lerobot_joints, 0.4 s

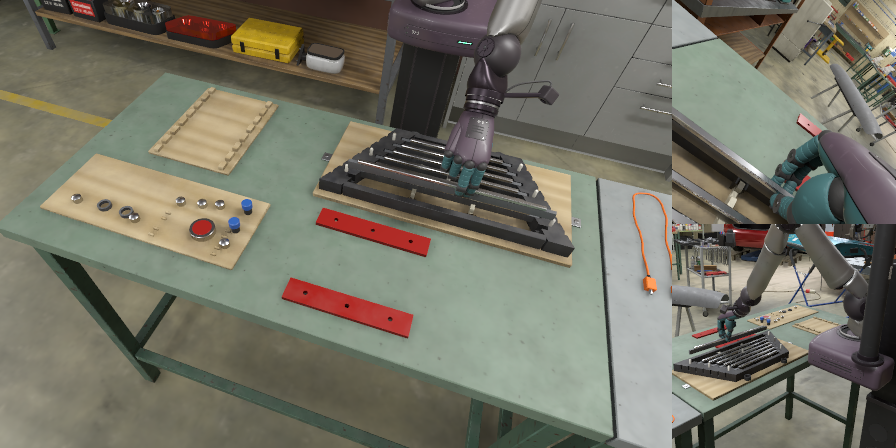R joints -49 43 -34 112 -19 -8 50, 548 163 951, 7 -1 -100, 100 2 7, 2, tips 15 39 124, 23 56 125, 5 56 125, -10 42 57, -20 38 57. Torso joints 760. Base. Camera 1173 93 1525, -61 -17 -77, -32 95 4
{"j1.pos": -49.5, "j2.pos": 42.9, "j3.pos": -33.5, "j4.pos": 112.5, "j5.pos": -18.9, "j6.pos": -8.0, "j7.pos": 49.6, "grip.pos": 2, "thumb_x.pos": 14.7, "thumb_y.pos": 39.1, "thumb_z.pos": 124.2, "index_x.pos": 23.1, "index_y.pos": 56.3, "index_z.pos": 125.4, "middle_x.pos": 5.3, "middle_y.pos": 56.0, "middle_z.pos": 125.4, "ring_x.pos": -10.3, "ring_y.pos": 41.8, "ring_z.pos": 56.7, "little_x.pos": -19.8, "little_y.pos": 37.6, "little_z.pos": 57.2, "t1.pos": 760.3, "forward.pos": 0.0, "left.pos": 0.0, "turn_left.pos": 0.0}

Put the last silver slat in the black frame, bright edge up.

{"j1.pos": -50.2, "j2.pos": 43.8, "j3.pos": -34.2, "j4.pos": 112.8, "j5.pos": -21.0, "j6.pos": -8.7, "j7.pos": 52.3, "grip.pos": 0, "thumb_x.pos": 18.1, "thumb_y.pos": 67.0, "thumb_z.pos": 110.7, "index_x.pos": 20.9, "index_y.pos": 42.8, "index_z.pos": 119.8, "middle_x.pos": 5.0, "middle_y.pos": 41.0, "middle_z.pos": 117.4, "ring_x.pos": -10.6, "ring_y.pos": 41.9, "ring_z.pos": 56.2, "little_x.pos": -18.8, "little_y.pos": 37.7, "little_z.pos": 57.6, "t1.pos": 760.1, "forward.pos": 0.0, "left.pos": 0.0, "turn_left.pos": 0.0}
